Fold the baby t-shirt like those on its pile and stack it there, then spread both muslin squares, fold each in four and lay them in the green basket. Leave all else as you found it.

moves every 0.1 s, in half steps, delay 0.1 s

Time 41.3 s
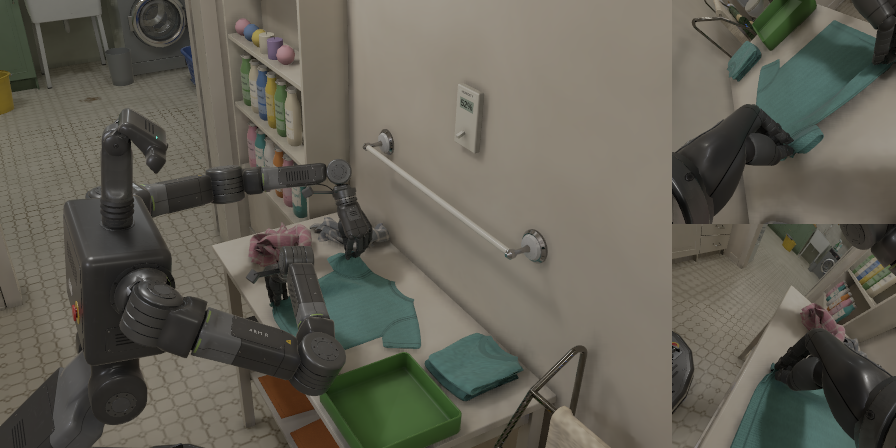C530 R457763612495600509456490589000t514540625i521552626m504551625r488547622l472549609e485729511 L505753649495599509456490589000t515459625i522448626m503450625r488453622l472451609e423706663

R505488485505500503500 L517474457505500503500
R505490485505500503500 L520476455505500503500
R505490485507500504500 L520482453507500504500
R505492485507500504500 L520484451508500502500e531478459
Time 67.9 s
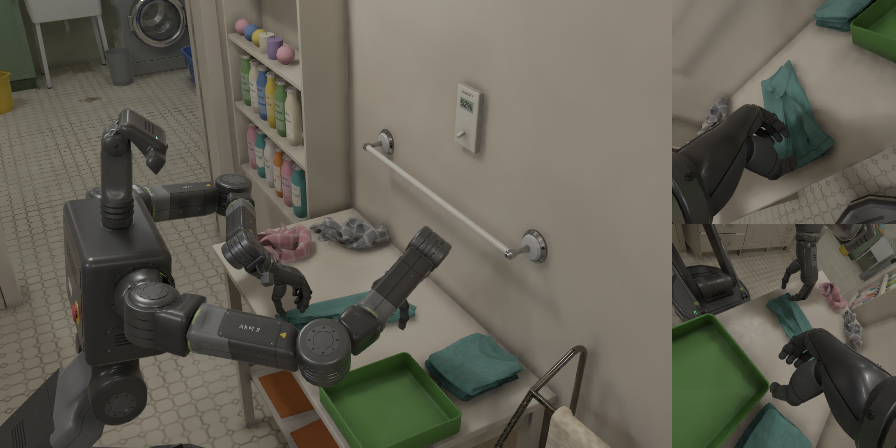C530 R526734552510599490429514569040t515520624i521574625m504574625r487575622l472576609e491702489 L469754589500600500410500456032t515476624i521430626m504430625r488429622l472427609e428710655

R465502511505506503500 L487492522
R434508523511512506500t500501500m500499500 L478486547
R419512526512516509500e481524453 L473484562e458484555
R421514526514516511500t501500500r500499500l501499500e481520455 L473484562
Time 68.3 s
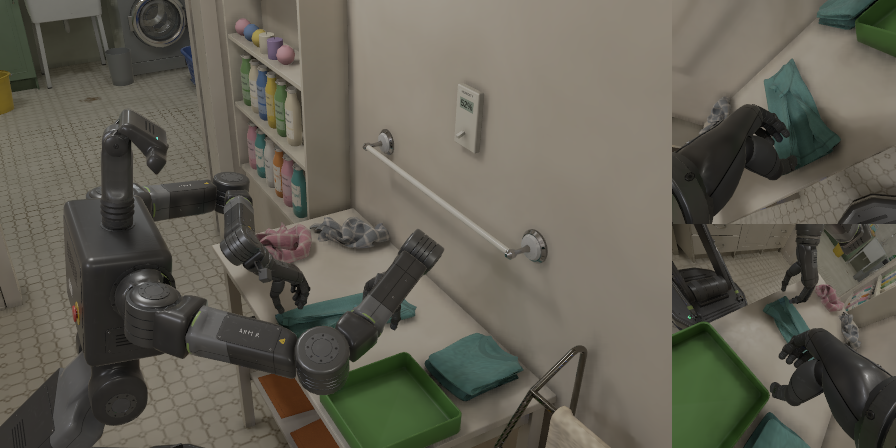C530 R520736554507600493431510572040t515520624i521574625m504574625r487575622l472576609e489705485 L467753593500600500410500456032t515476624i521430626m504430625r488429622l472427609e425710659

R425518525514516511500t500500501i500499500 L473484560
R431522527514516511500t500499500i499500500l500499500 L474486558
R437522526512516509500t500501500i500499500 L474486558
R439524526512516509500i500501500 L473484560
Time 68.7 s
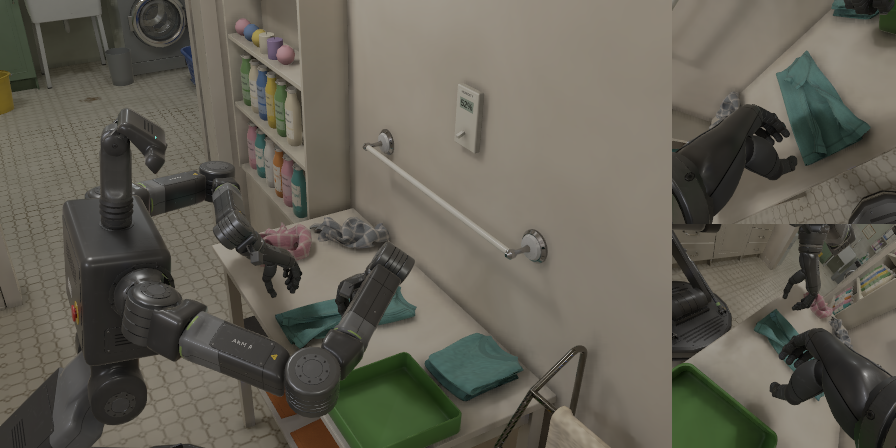C530 R503740561499600504441496581039t515520625i521574625m504573625r487574622l472575609e484710475 L461750607500600500410500456032t515476624i521430626m504430625r488429622l472427609e412706673

R444526525514516509500i500499500m500499500 L473484560
R448528526514516511500r500499500 L473484560e436482544
R452528525514516511500t500504500i500498500 L473484560e433480539
R456530526512516509500t500501500i500499500 L474484558e429484536
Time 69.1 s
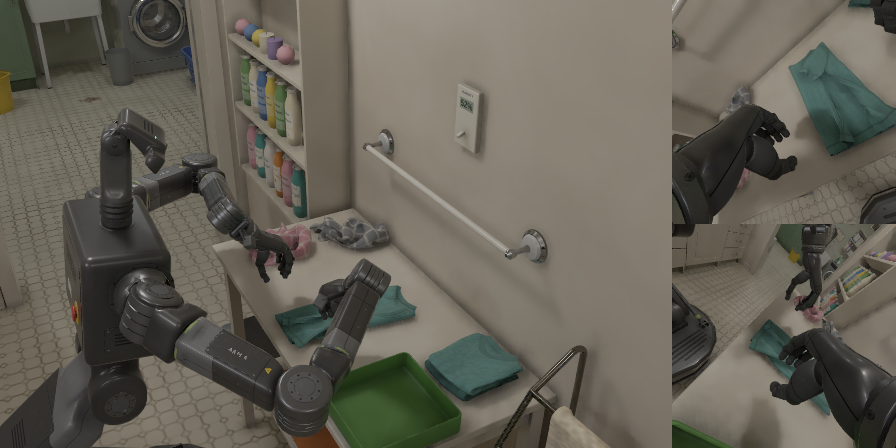C530 R491746566493599513451485586037t515521624i521573625m504573625r487573622l472575609e480715470 L455747620500600500410500456032t515476624i521430626m504430625r488429622l472427609e398703682

R460534526513510507500 L474484558e428486530
R463540529513504507500 L475486554
R465546530513500507500 L484490536
R468548528511500506500
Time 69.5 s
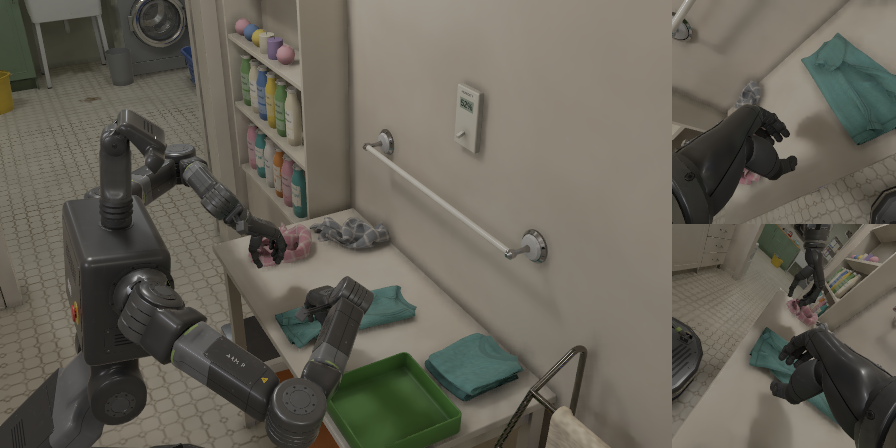C530 R484753571490597522458476587036t515522624i521572625m504572625r487573622l472575609e478719468 L451745630500600500410500456032t515476624i521430626m504430625r488429622l472427609e387701687

R475546523511500504500
R482538517511500504500
R488530510 L498498500
R492520507504500501500e497508504
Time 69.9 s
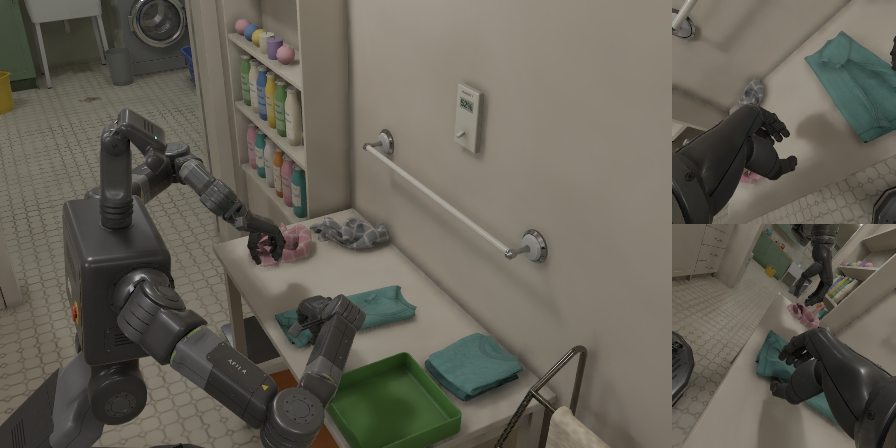C530 R479762577485594529459467585036t515522624i521572625m504572625r487573622l472575609e476726470 L450744632500600500410500456032t515476624i521430626m504430625r488429622l472427609e385701687

R497514505
R497508505
R494504507
R494500511
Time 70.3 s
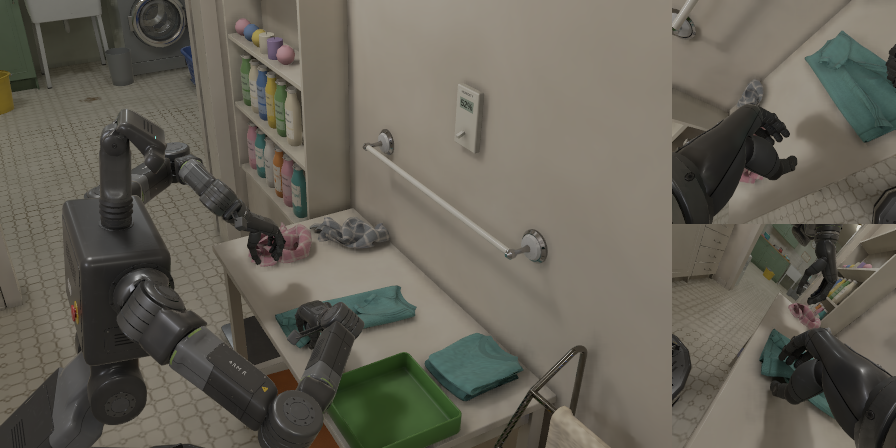C530 R478766578485594531459466584036t515522624i521572625m504572625r487573622l472575609e476728471 L450744632500600500410500456032t515476624i521430626m504430625r488429622l472427609e385701687

R491498514
R490498516
R488498518
R488498518t500503500i500498500m500497500r500497500l500497500
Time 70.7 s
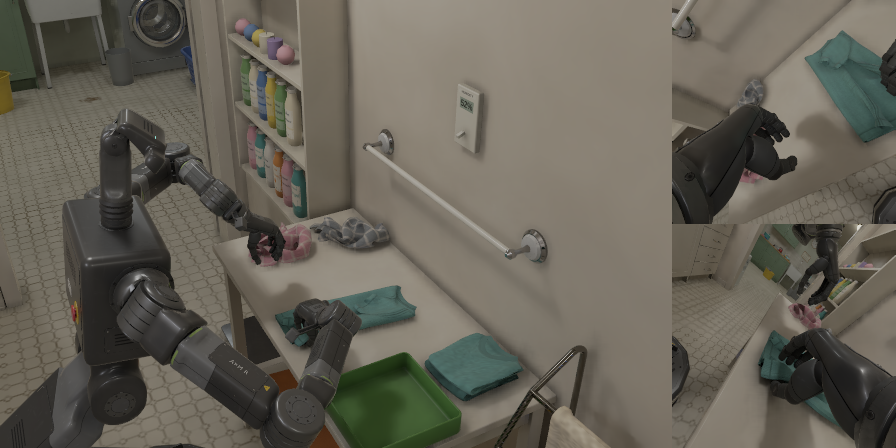C530 R476766581485594531459466584036t515522624i521572625m504572625r487573622l472575609e476729473 L450744632500600500410500456032t515476624i521430626m504430625r488429622l472427609e385701687

R491494512t500505500i500496500m500495500r500495500l500495500
R495492503i500496500m500495500r500495500l500495500
R498492498t500505500i500496500m500495500r500494500l500495500
R499492496t500504500i500496500m500495500r500494500l500495500
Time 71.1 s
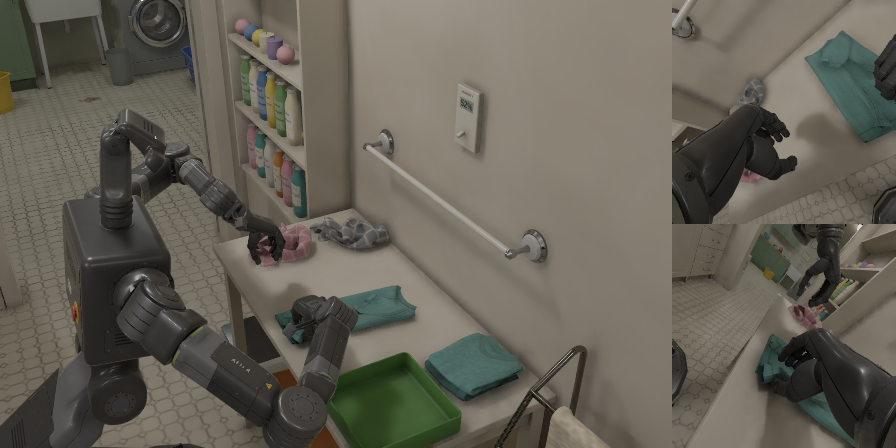C530 R475766584485594531459466584028t515526624i521569625m504568625r487568622l472571609e477729475 L450744632500600500410500456032t515476624i521430626m504430625r488429622l472427609e385701687

R498490498496500499500t500504500i500496500m500495500r500494500l500495500
R498488500493500496500t500504500i500496500m500495500r500494500l501495500
R498488502491500496500t499504500i500496500m500495500r500494500l501495500
R498488502491500496500t499504500i500496500m500495500r500494500l500495500
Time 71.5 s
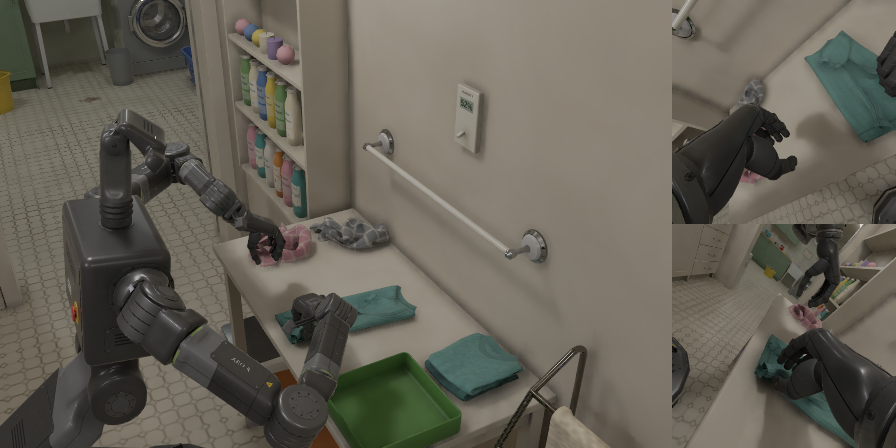C530 R475764583486595528459468585017t516531624i521564625m504562625r487561622l472564609e478728475 L450744632500600500410500456032t515476624i521430626m504430625r488429622l472427609e385701687

R498488502491500494500t500505500i500496500m500495500r500494500l500495500
R496488501493500494500t500505500i500495500m500494500r500494500l500495500
R496488501493500496500t500505500i500495500m500494500r500494500l500495500
R498490502493500496500t500505500i500495500m500494500r500494499l500495500
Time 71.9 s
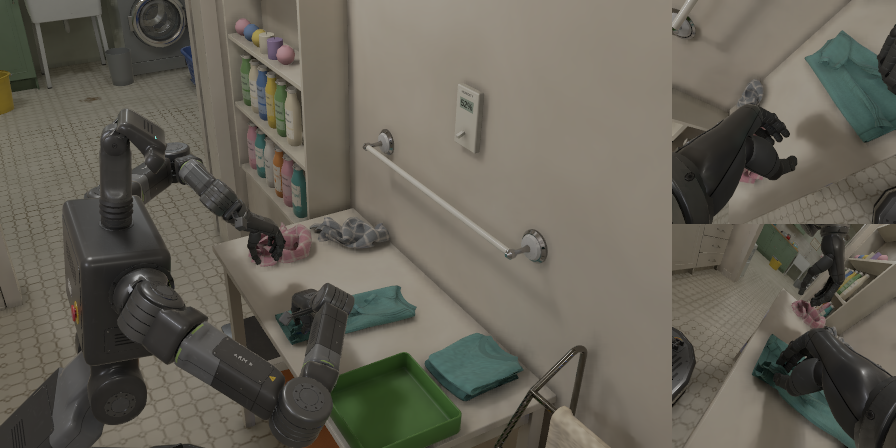C530 R475762584490597522458476587004t515537625i521558625m504554626r487552622l472557609e480725477 L450744632500600500410500456032t515476624i521430626m504430625r488429622l472427609e385701687

R498492502495500497500t500505500i500495500m500494500l500495500
Rt500506500i500495500m500494499l500495500
Rt500507499i500494499r500499500l500496500
Rt500505499i500493498
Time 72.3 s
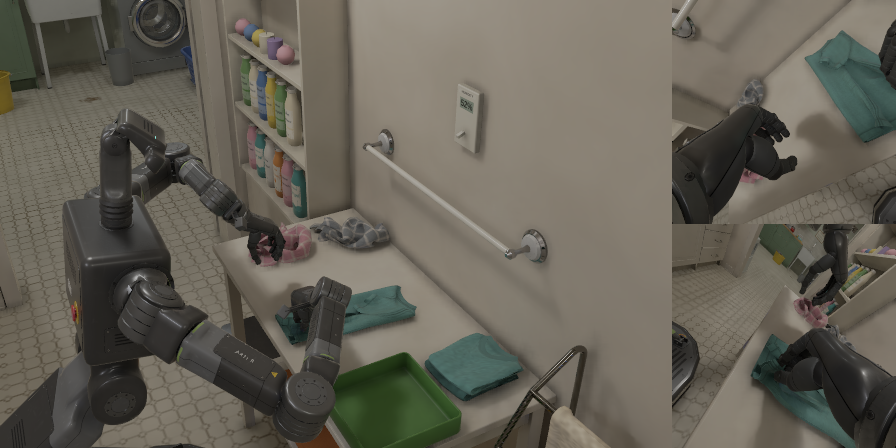C530 R475761584491598519457479588000t515539626i521554626m504550627r487547621l472552609e481724478 L450744632500600500410500456032t515476624i521430626m504430625r488429622l472427609e385701687

Rt500511496i499494498m501495497
Rt502523491i498488495m501492496
Rt503533484i498483492m501489494
Rt504535483i498481492
hold
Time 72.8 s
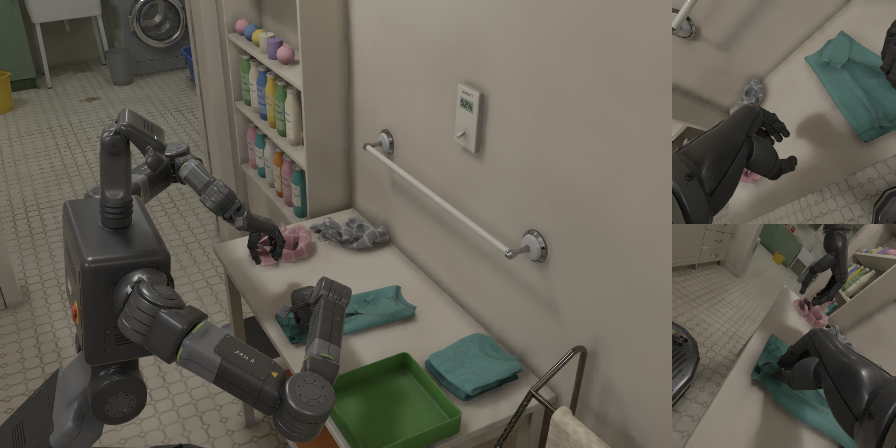C530 R475761584491598519457479588000t515540625i520553626m503549626r487547621l472549609e481724478 L450744632500600500410500456032t515476624i521430626m504430625r488429622l472427609e385701687

hold
hold
hold
R499488494495500497500i495480491
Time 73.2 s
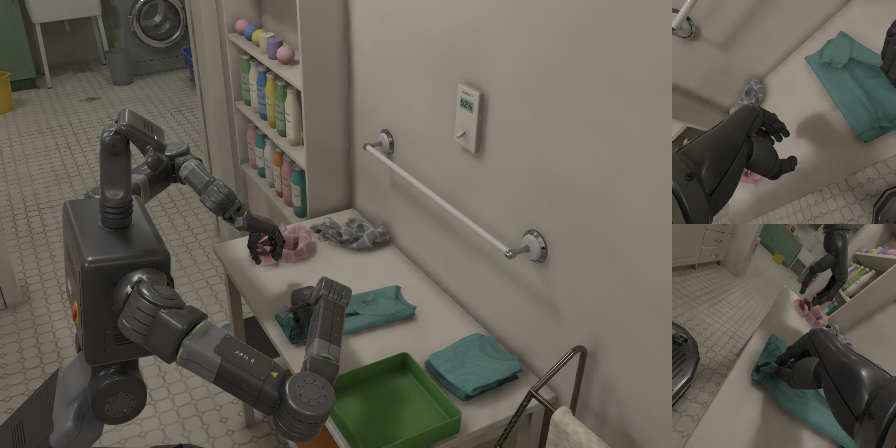C530 R475761584491598519457479588000t516543625i524554627m502547626r487547621l472549609e481724478 L450744632500600500410500456032t515476624i521430626m504430625r488429622l472427609e385701687

R502480492489500496500
R499478494487500495500
R496486499487500493500
R494494509484500490500e518480530
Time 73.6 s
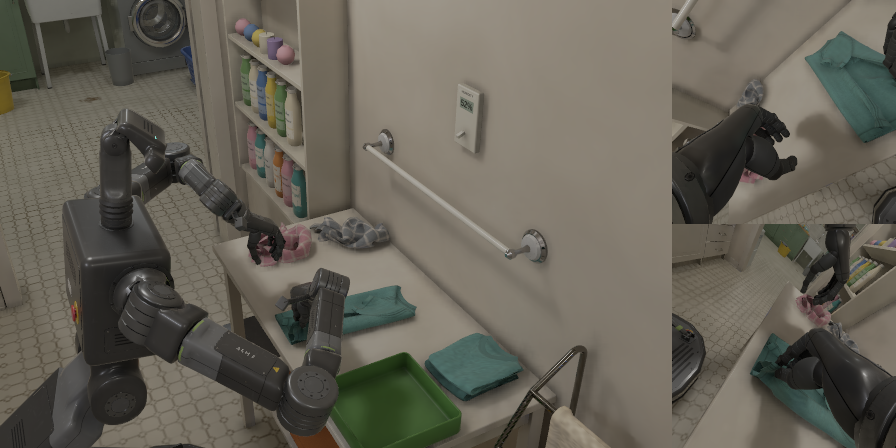C530 R475758582495599510457488589000t516543625i523554627m502547626r487547621l472549609e483721480 L450744632500600500410500456032t515476624i521430626m504430625r488429622l472427609e385701687

R490500518480500490500
R486506526478500489500
R484510527480500490500
R486510526483500492500
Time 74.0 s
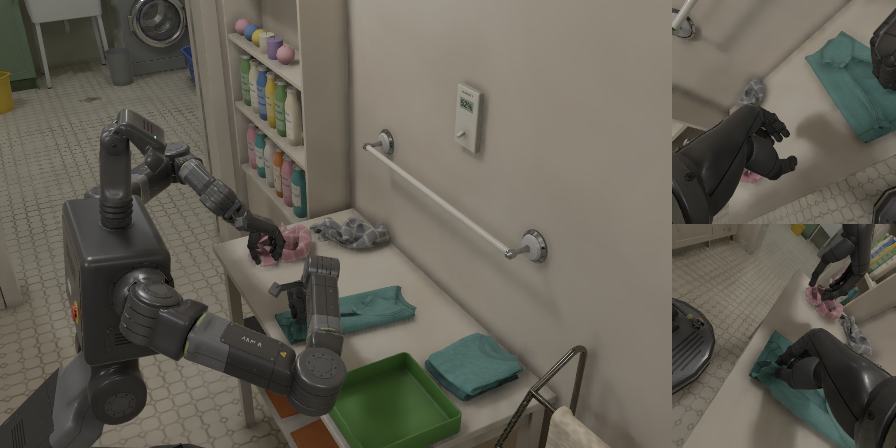C530 R473759587502600496456505590000t516543625i523554627m502547626r487547621l472549609e488718491 L450744632500600500410500456032t515476624i521430626m504430625r488429622l472427609e385701687

R488512520485500493500
R489514516487500493500
R491514514489500494500
R491516512489500494500
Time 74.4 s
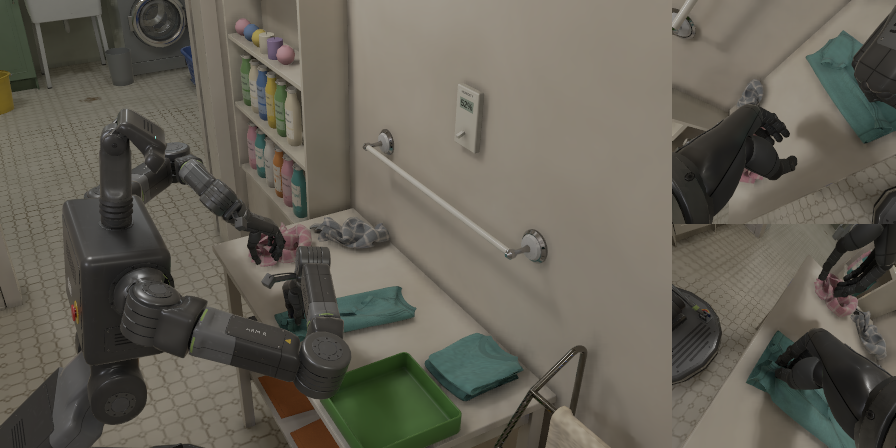C530 R471762590506599487457514589000t516543625i523554627m502547626r487547621l472549609e489718498 L450744632500600500410500456032t515476624i521430626m504430625r488429622l472427609e385701687

R494516511491500494500
R495510505495500497500
R498504500
hold
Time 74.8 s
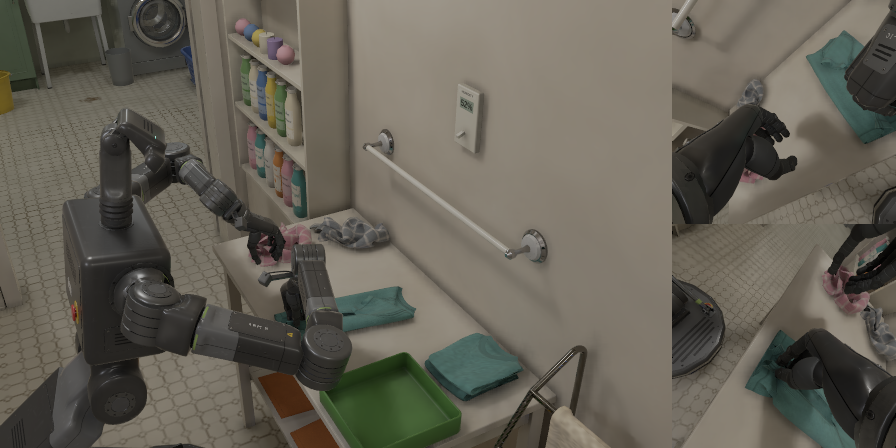C530 R470765592509598481457521588000t516543625i523554627m502547626r487547621l472549609e489718504 L450744632500600500410500456032t515476624i521430626m504430625r488429622l472427609e385701687

hold
hold
R498498500505500503500t503527487i497483493m503493496r500502501l500502500
R498498498513500507500t501509495i498496497m501505499r499511501l499509501
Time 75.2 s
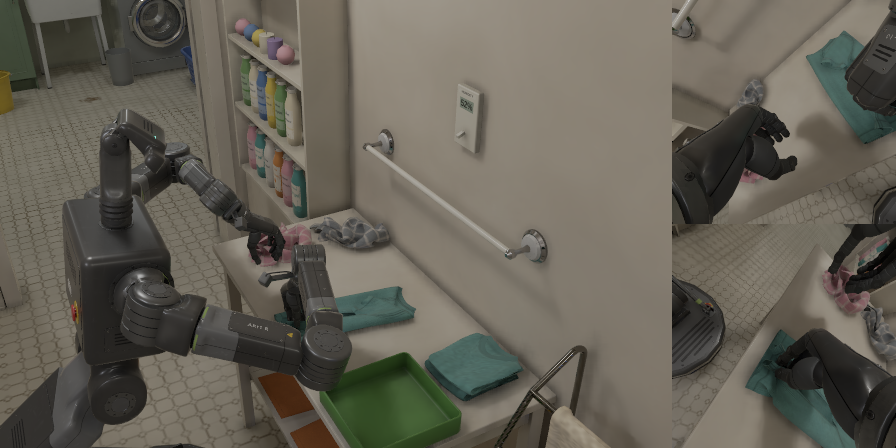C530 R471765592509598482457520588000t516543625i523554627m502548626r487547621l472549609e489718504 L450744632500600500410500456032t515476624i521430626m504430625r488429622l472427609e385701687

R499498496517500508500t499487500i498511499m501519500r499520501l499520501
R499498496519500508500t498479500i498515500m500521500r500521500l500521500
R498496500517500508500t499475501i498516499m501517500r501513499l501513499
R495498503515500507500t499487500i499509499r501506499l501507499
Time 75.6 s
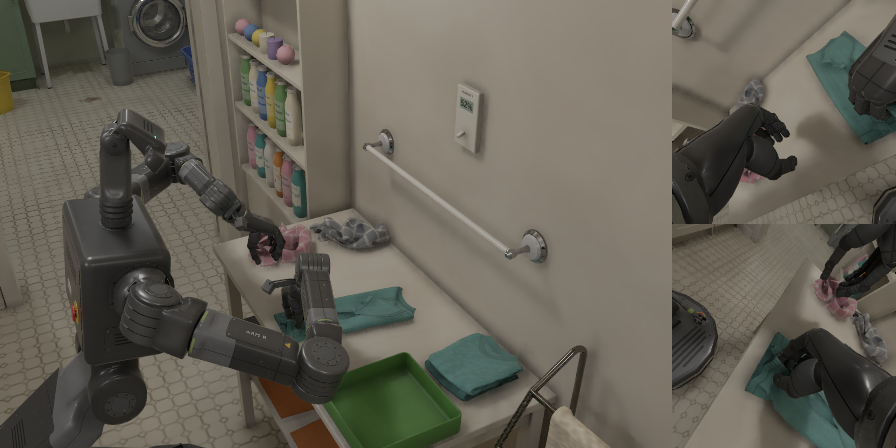C530 R470765592503600494457507590023t515530624i522567626m504567626r487568622l471570610e488721498 L450744632500600500410500456032t515476624i521430626m504430625r488429622l472427609e385701687

R492498507513500507500t500496500i499502499
R493500505513500507500t500501500
R493500505513500505500r500501500
R493498505513500505500m500499500
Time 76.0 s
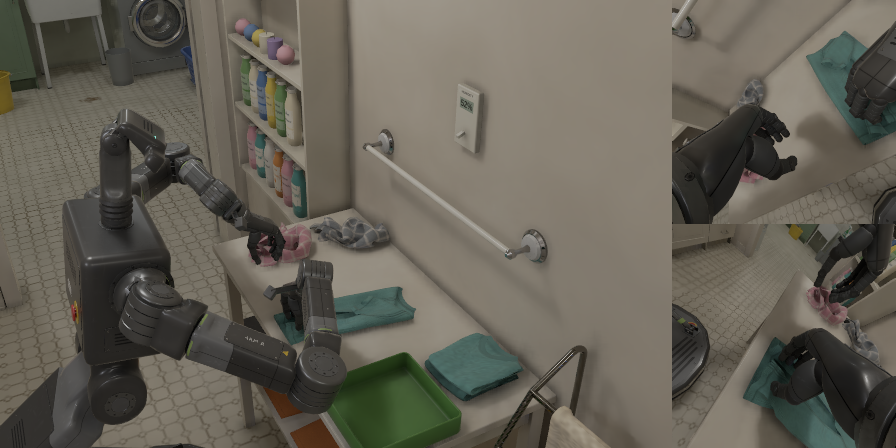C530 R469765593498600503456497590035t515522624i521571625m504572626r487571621l472574609e486724495 L450744632500600500410500456032t515476624i521430626m504430625r488429622l472427609e385701687

R488498510
R485498513
R484500517
R486498518
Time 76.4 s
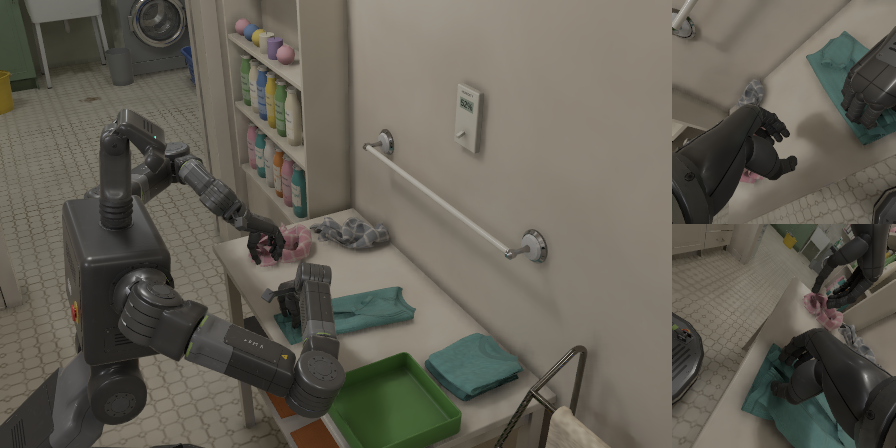C530 R467765596497600508456492590034t515522624i521571625m504571625r487572622l472574609e485726494 L450744632500600500410500456032t515476624i521430626m504430625r488429622l472427609e385701687

R486498518e504498519
R484494517e507496518
R490482510
R495466503
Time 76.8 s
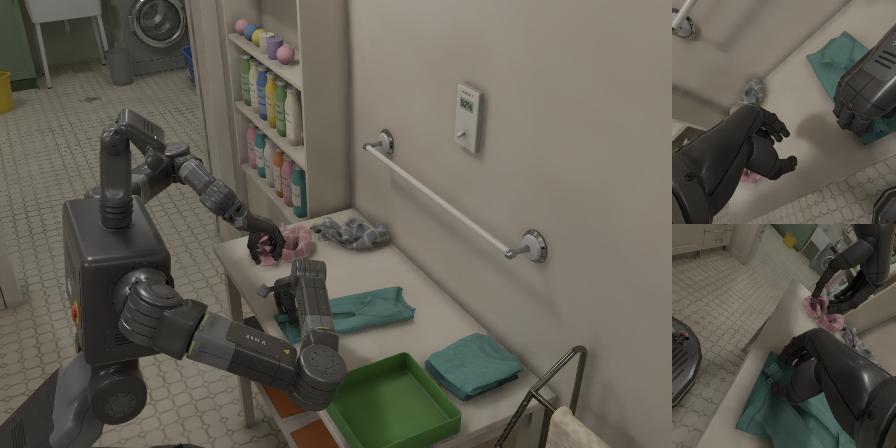C530 R464765600497600507456492590034t515522624i521571625m504571626r487572622l472574609e486725498 L450744632500600500410500456032t515476624i521430626m504430625r488429622l472427609e385701687

R498456502
R496460501
R498474500
hold
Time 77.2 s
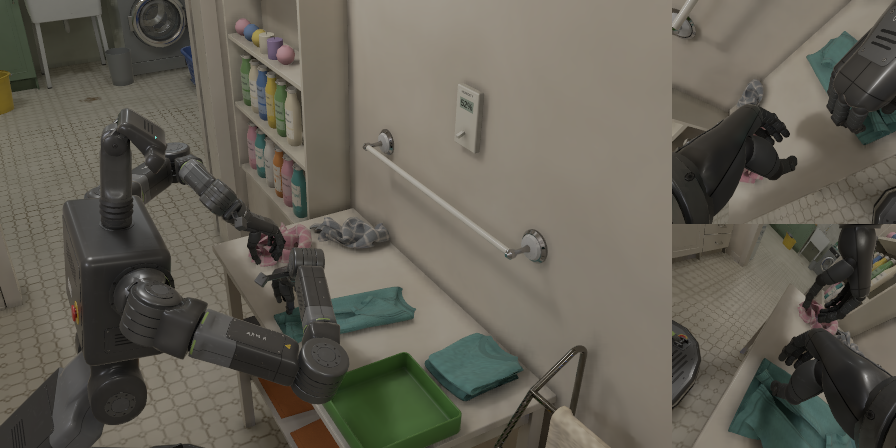C530 R463757600497600508456492590034t515522624i521571625m504571626r487572622l472574609e488722500 L450744632500600500410500456032t515476624i521430626m504430625r488429622l472427609e385701687

hold
hold
hold
R517476469498502500500
R535454438496504499500
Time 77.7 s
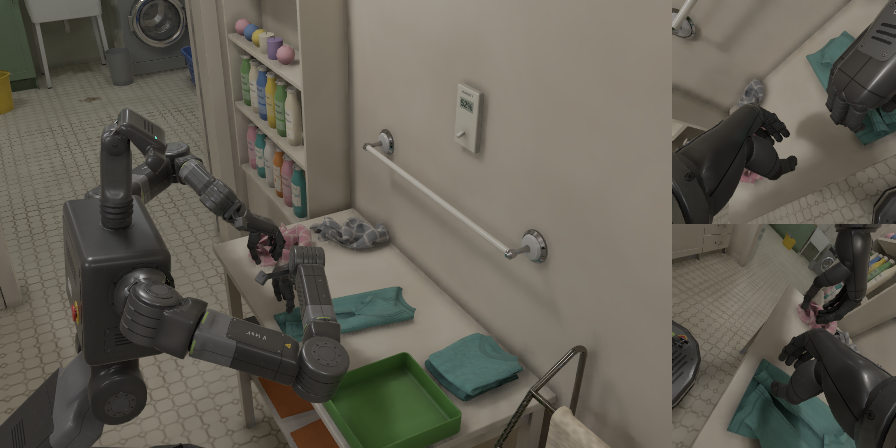C530 R465755598497600507457492590034t515522624i521571625m504571626r487572622l472574609e488721498 L450744632500600500410500456032t515476624i521430626m504430625r488429622l472427609e385701687

R546444424496506499500
R546448424494506499500 L501498494t500501500l500499500
R548452428495506497500 L505500485500502500500
R545458432495506497500e489464443 L512500470500506500500i500499500m500499500r500499500
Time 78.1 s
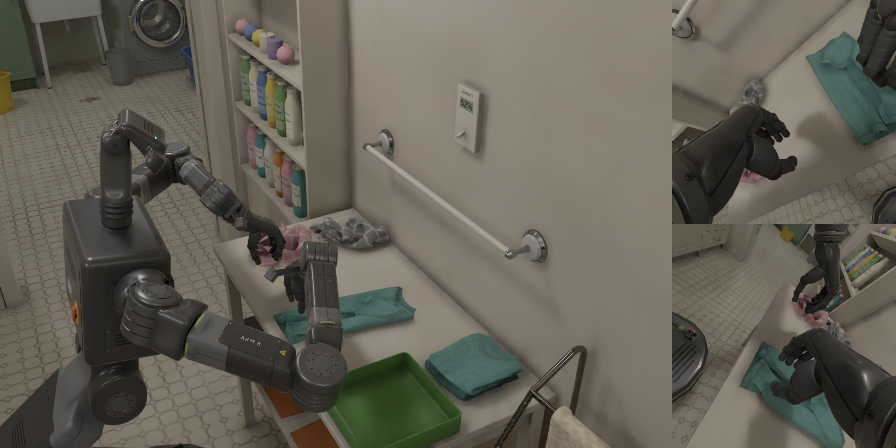C530 R474746584498600504460495592034t515522624i521571625m504571626r487572622l472574609e488716487 L451744631500600500410500456032t515477624i521430626m504430625r488429622l472427609e385701687

R545466432494506499500e487466446 L521502447500508500500t500501500
R547472430494506499500t500499500i500501500m500501500r500501500 L529502428500508500500m500499500r500499500l501499500
R552478429496508499500 L536504416500506500500m500499500
R556480426498508500500t500498500i500502500m500502500r500502500l501502500 L538504414500506500500t500501500i500499500m500499500r500499500l500499500e595506444
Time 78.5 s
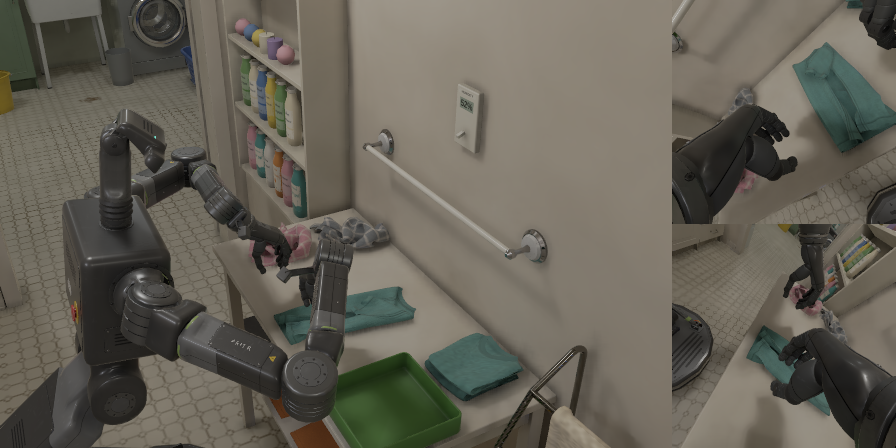C530 R484739570499600501464499593035t515522624i521571625m504572626r487573622l472574609e485709475 L456745620499600500408499461034t515478624i521429626m504429625r488428622l473426609e396702683

R561484423498510500500 L532506423500508500500e578504449
R563484421498510500500t500498500i500502500m500502500r500502500l500502500 L526506434500508498500e563506454
R561486423498510500500 L518508451e544508464
R560486429500508500500t500497500i500502500m500502500r500502500l500502500 L516510462500502500500
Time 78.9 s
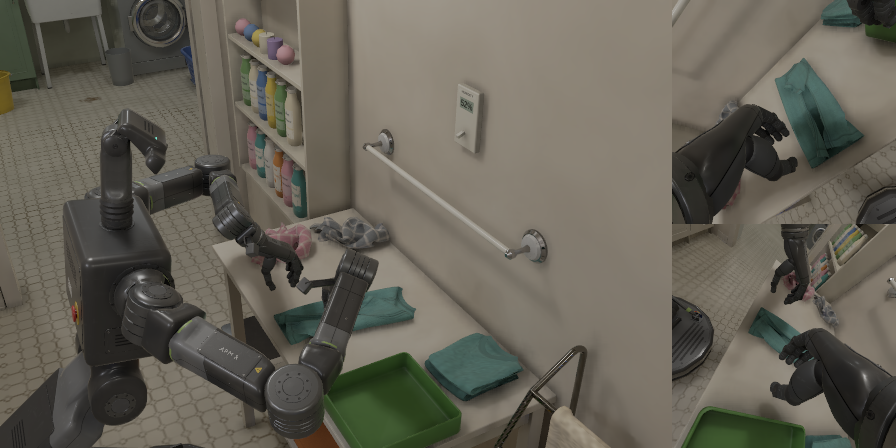C530 R497736554499600500471500596039t515520624i521574625m504574626r487575622l473576609e479706464 L463747604500600500406500466035t515478624i521428626m504428625r488427622l472426609e413704672

R554488436500510498500t500498500m500502500 L513512468500502500500
R546492444498510500500t500498500i500502500m500502500r500502500l500502500 L512516472
R533494460498510500500i500502500m500502500l500502500 L510518473498502500500
R521494476500508500500 L509520475498502500500
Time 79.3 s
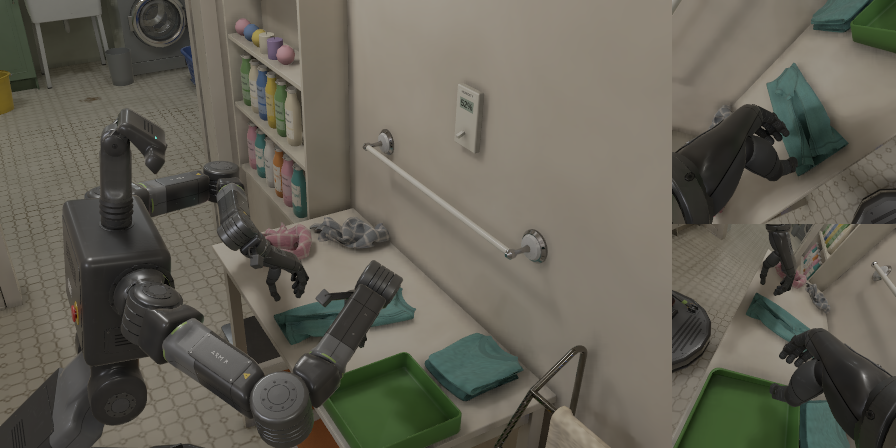C530 R509735540499600500479500598044t515518624i521576625m504576626r487577622l472579609e474703456 L466750597499600500406499467035t515478624i521428626m504428625r488427622l472426609e421706665

R508496489500506498500 L506522479500502498500
L505524485500502498500
L502526488500502500500
L501524494500502500500
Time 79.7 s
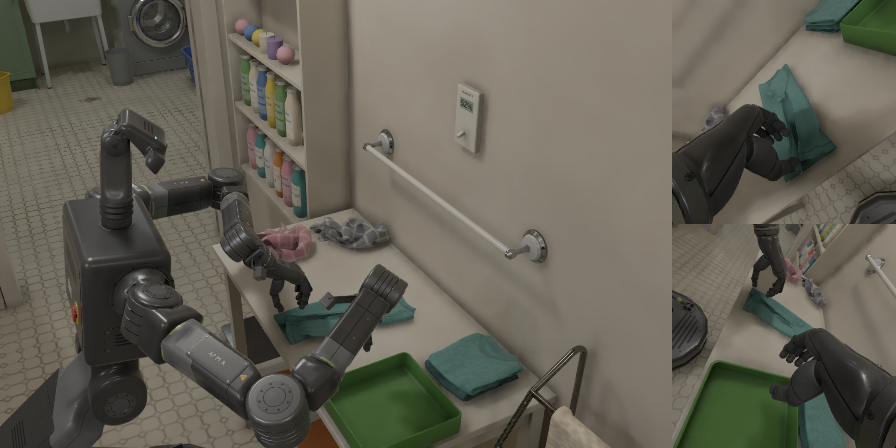C530 R510734539500600500481500598045t515517624i521577625m504577626r487577622l473579609e473703455 L468755593500600500405500468035t515478624i521428626m504428625r488427622l472426609e422709662

L500514498
L498504500
hold
hold
hold
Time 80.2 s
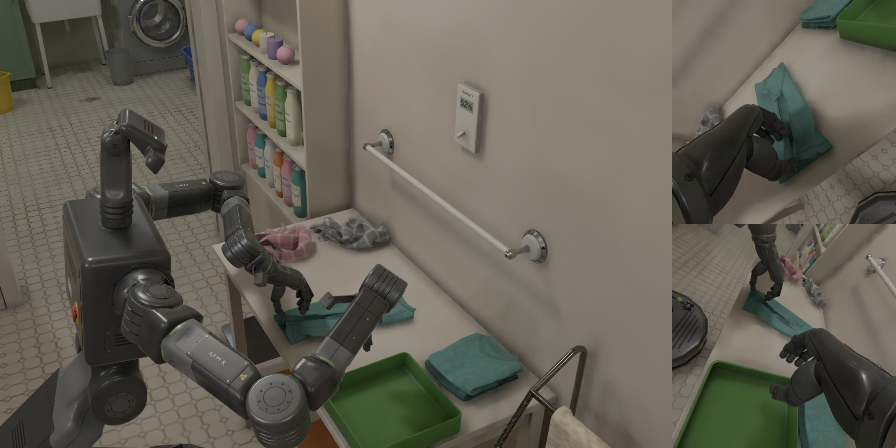C530 R510734539500600500481500598045t515517624i521577625m504577626r487577622l473579609e473703455 L468758593500600500405500469035t515478624i521428626m504428625r488427622l472426609e423711661

hold
hold
R498496502 L497498504
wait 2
R498498502
hold
L498506502
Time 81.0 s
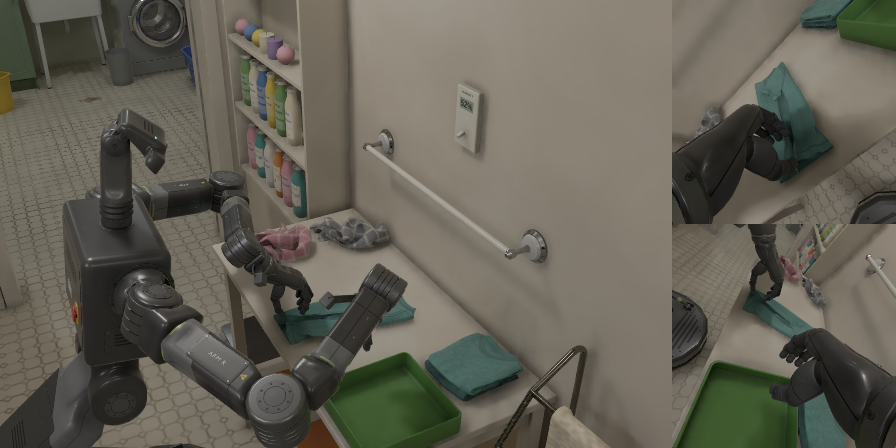C530 R510734539500600500481500598045t515517624i521577625m504577626r487577622l473579609e473703456 L468758593500600500405500469035t515478624i521428626m504428625r488427622l472426609e422711662

L497518504
L497530505e495510503
L497534505
L497530505
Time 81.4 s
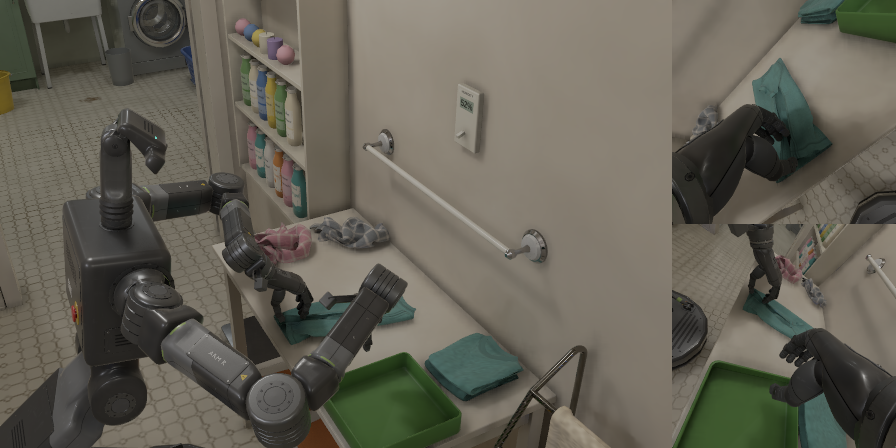C530 R510734539500600500481500598045t515517624i521577625m504577626r487577622l473579609e473703456 L468763594499600500405500469035t515478624i521428626m504428625r488427622l472426609e422713662

L497522504
L498516502
L498514500
L498510502
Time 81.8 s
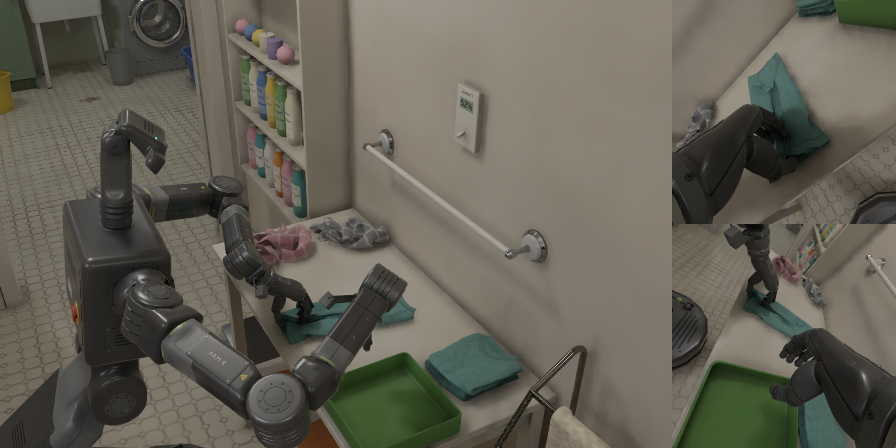C530 R510734539500600500481500598045t515517624i521577625m504577626r487577622l473579609e473703456 L468767594500600500405500469035t515478624i521428626m504428625r488427622l472426609e421715662

hold
hold
Lt500498500i500503500m500502500r500503500l500503500
Lt500495500i500506500m500504500r500506500l500505500
hold
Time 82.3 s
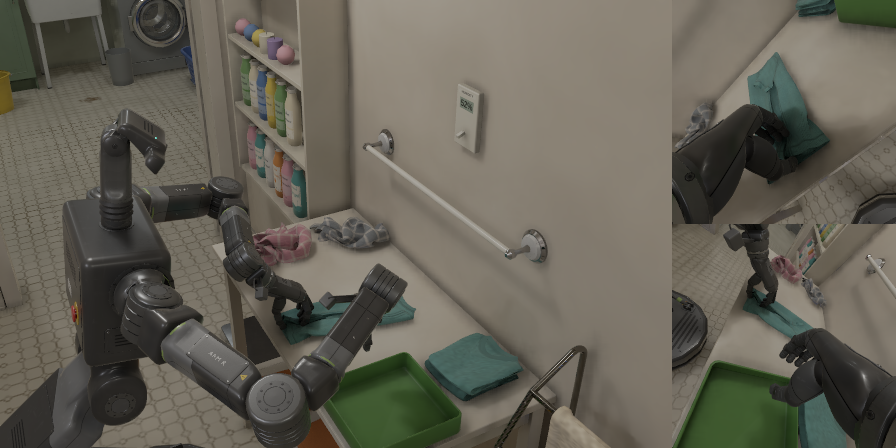C530 R510734539500600500481500598045t515517624i521577625m504577626r487577622l473579609e473703456 L468768594500600500405500469033t515477624i521429626m504429625r488429622l472427609e420716662

Lt500496500i500506499m500504500r500506500l500505500
Lt500496500i500506500m500504501r500506500l500505500
Li500505500m500504501r500506500l500506500
L496502499t500496500i500505500m500504500r500506500l500506500
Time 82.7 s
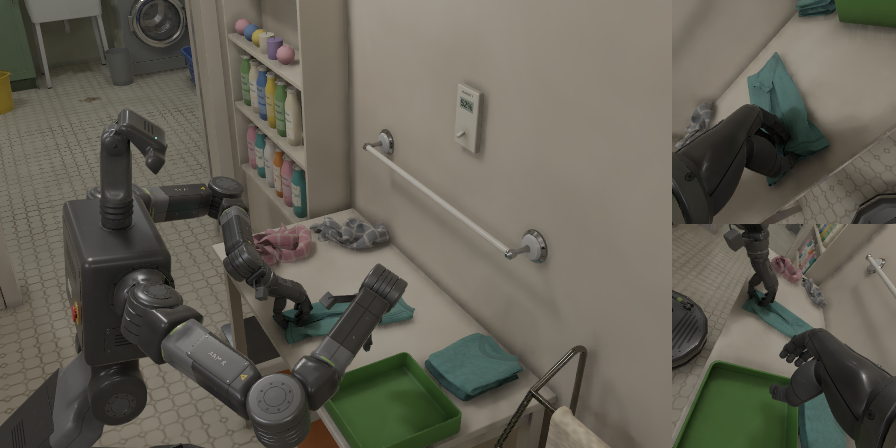C530 R510734539500600500481500598045t515517624i521577625m504577626r487577622l473579609e473703456 L468768594500600500405500469022t515472624i521436626m504435625r488437622l472434609e420716662

Lt500496500i500506500m500505500r500506500l500506500
Lt500496500i500506500m500504500r500506500l501506500
Lt500495500i500506500m500504501r500506499l501506500
Lt500495500i500507499m500504500r500506499l500506500
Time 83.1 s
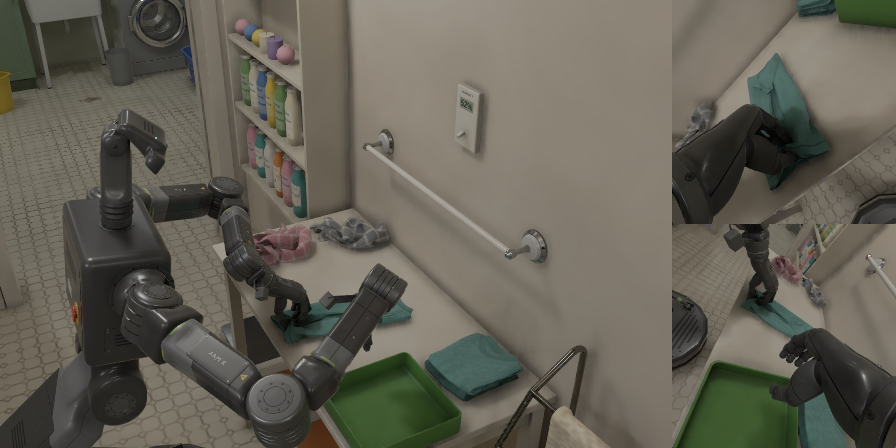C530 R510734539500600500481500598045t515517624i521577625m504577626r487577622l473579609e473703456 L468768594500600500405500469012t515468624i521442626m504440625r488444622l472442610e420716662

Lt500495500i500507499m500504500r500506500l500506500
Lt500494500i500507499m500505500r500505500l500506500
Lt500494499i500506499r500504500
Lt500493499i500506498m500504500r500503500
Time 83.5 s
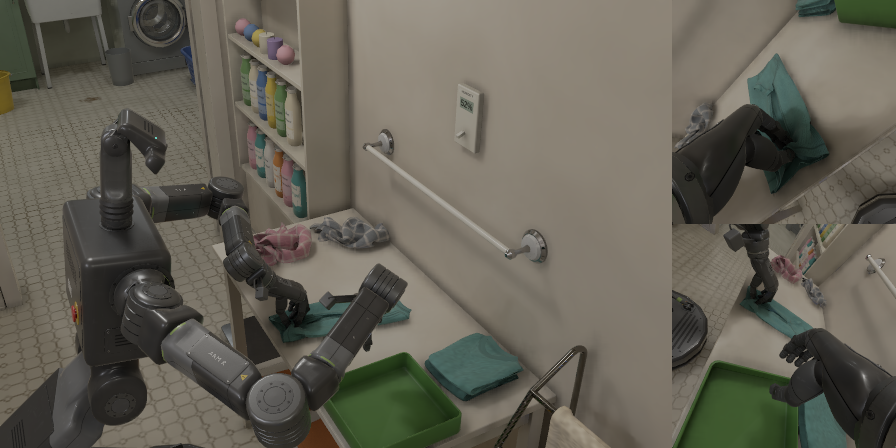C530 R510734539500600500481500598045t515517624i521577625m504577626r487577622l473579609e473703456 L468768594500600500405500469003t515464625i521448626m504445625r487451622l472450610e420716662

Lt500492499m500505500
Lt500497499i500502499
Lm500505500
Lt501489497i499504498m500501499
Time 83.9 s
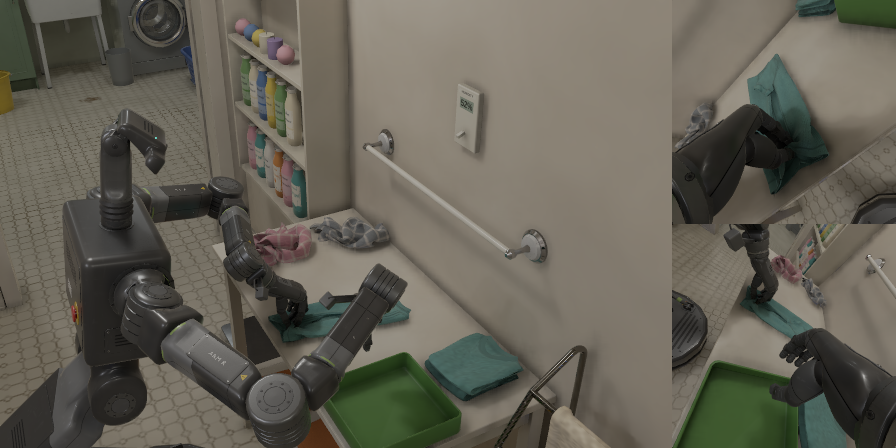C530 R510734539500600500481500598045t515517624i521577625m504577626r487577622l473579609e473703456 L468768594500600500405500469001t515464625i522448626m504449625r487453622l472451610e420716662

Lt502477492i498510496m500503497
Lt504467486i498516493m500506496
Lt505466483i498519491
Lt505467484
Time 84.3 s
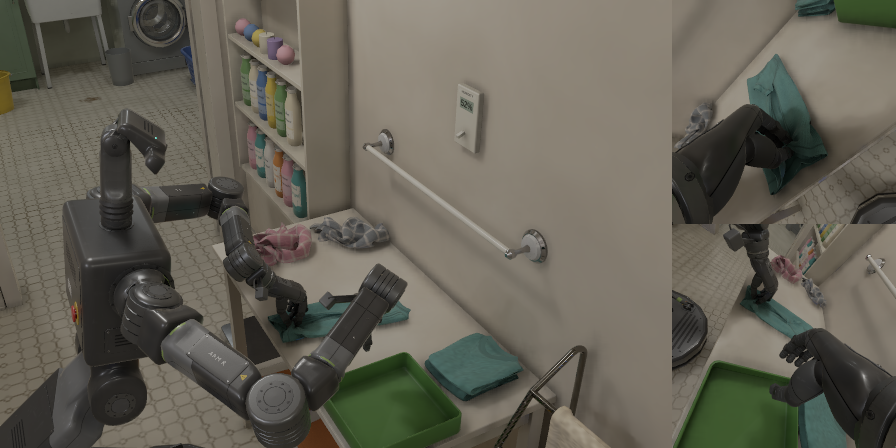C530 R510734539500600500481500598045t515517624i521577625m504577626r487577622l473579609e473703456 L468768594500600500405500469000t514460625i522446626m503449624r487453622l472451610e420716662

L500502502i497519491
L502502502
L504502503
L505502503
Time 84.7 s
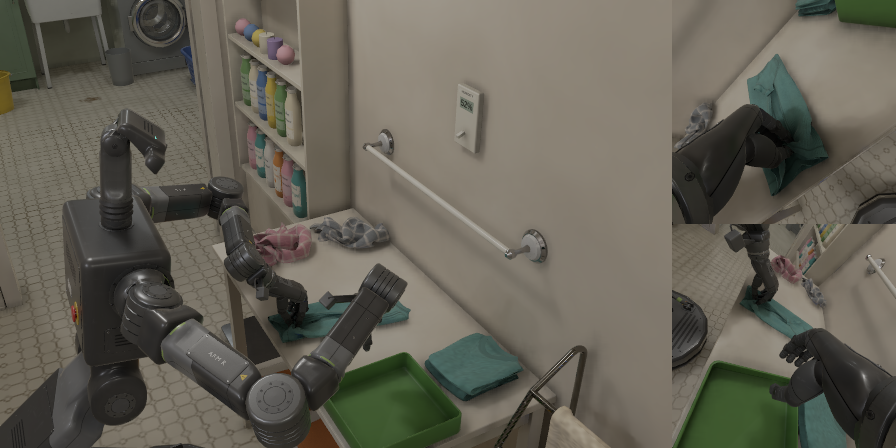C530 R510734539500600500481500598045t515517624i521577625m504577626r487577622l473579609e473703456 L468768594500600500405500469000t514459624i523447626m503449624r487453622l472451610e420716662

L505502503i496518492
L505502503
L505502505
L505502505i497519492
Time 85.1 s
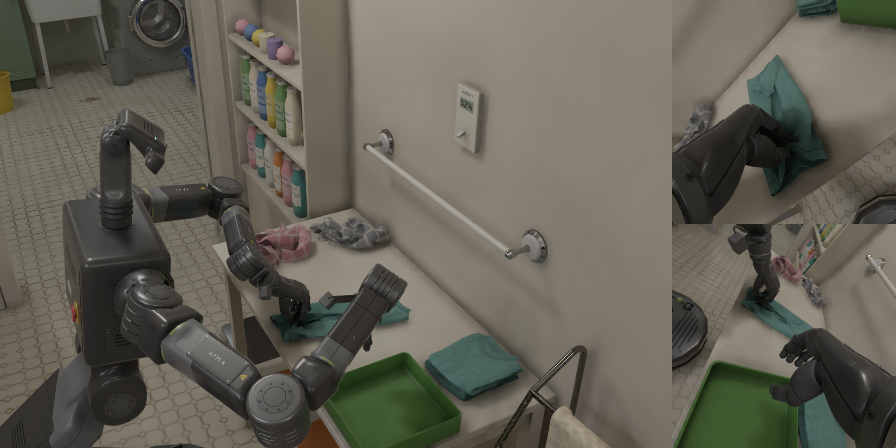C530 R510734539500600500481500598045t515517624i521577625m504577626r487577622l473579609e473703456 L470768594500600500405500469000t513459624i522447626m503449624r487453622l472451610e421716662

L505502505m502507497
L505502503
Lt506468484i498519491
L500502502
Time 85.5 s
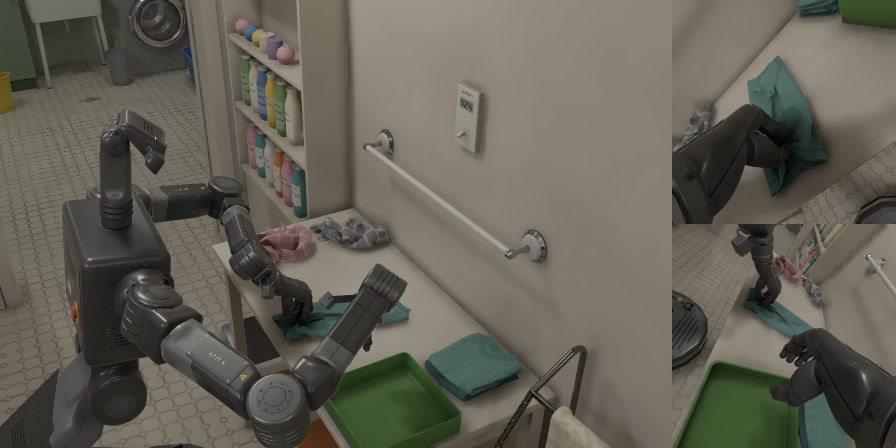C530 R510734539500600500481500598045t515517624i521577625m504577626r487577622l473579609e473703456 L471768595500600500405500469000t513459624i521447626m505450624r487453622l472451610e421716662

hold
hold
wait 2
L500482502500500502500
L501462504e505474503
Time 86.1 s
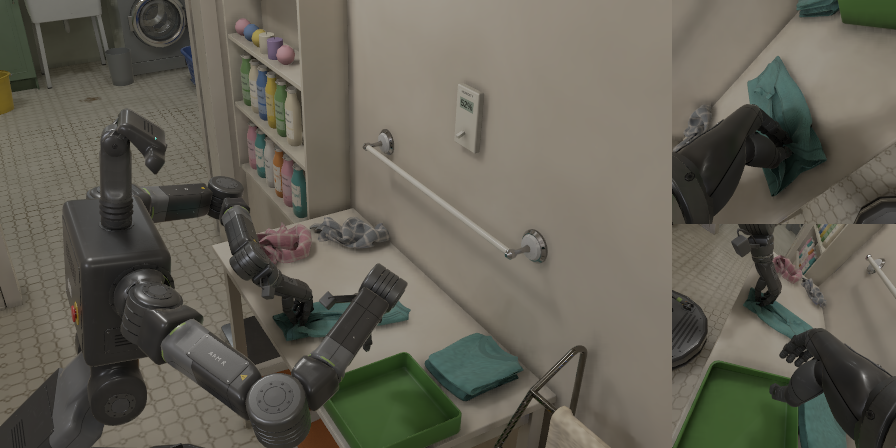C530 R510734539500600500481500598045t515517624i521577625m504577626r487577622l473579609e473703456 L471768595499600500405500469000t512459624i520447626m505449625r487453622l472451610e421716662

L505452503500500502500
L507454504500500502500
L513458505
L517458508499500504500
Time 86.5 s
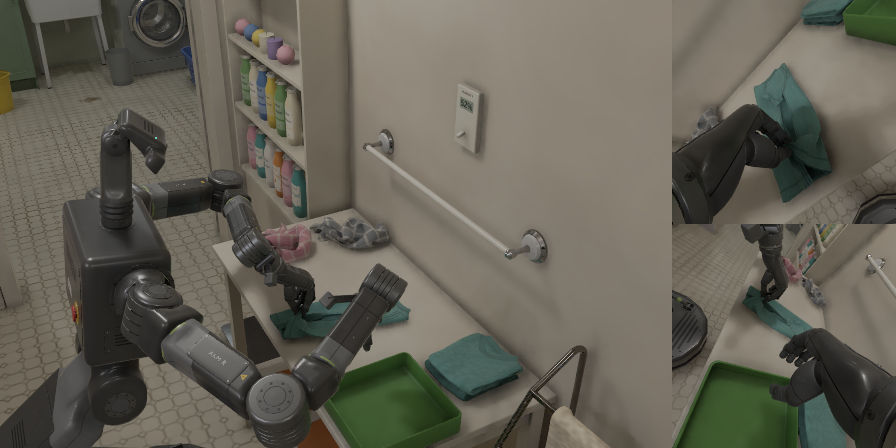C530 R510734539500600500481500598045t515517624i521577625m504577626r487577622l473579609e473703456 L473759596498600500405498469000t512459624i520447626m505449625r487453622l472451610e422711663

L521460508
L523460507498500502500
L527462510498500502500
L531464510e507474497
